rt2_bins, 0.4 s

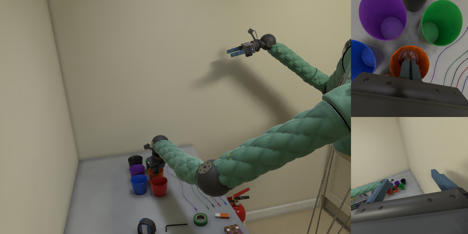R 666 -459 628, 89 39 -25, 41 -91 2, 110. L 939 6 56, 27 -14 -95, -46 -89 0, 4. Camera 308 1054 845, 40 -84 -36, -91 -42 -4

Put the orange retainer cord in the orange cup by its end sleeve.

0 128 128 128 128 128 128 0 129 128 113 128 128 128 254
